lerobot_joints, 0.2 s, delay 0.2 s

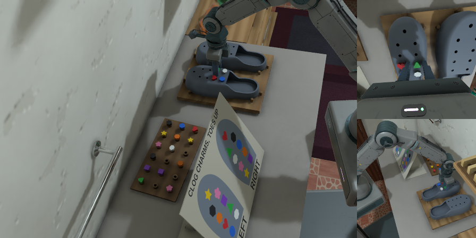R joints 40 44 8 89 -7 48 -13, 529 -325 100, 0 0 -100, -28 -96 0, 32. Torso joints 592. Base. Camera 564 864 1272, 7 -63 -77, -100 -1 -8
{"j1.pos": 40.1, "j2.pos": 43.6, "j3.pos": 7.9, "j4.pos": 89.3, "j5.pos": -7.5, "j6.pos": 47.8, "j7.pos": -12.9, "grip.pos": 29, "t1.pos": 591.9, "forward.pos": 0.0, "left.pos": 0.0, "turn_left.pos": 0.0}

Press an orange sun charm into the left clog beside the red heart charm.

{"j1.pos": 36.1, "j2.pos": 43.1, "j3.pos": 7.9, "j4.pos": 86.1, "j5.pos": -6.8, "j6.pos": 53.0, "j7.pos": -9.1, "grip.pos": 29, "t1.pos": 591.9, "forward.pos": 0.0, "left.pos": 0.0, "turn_left.pos": 0.0}
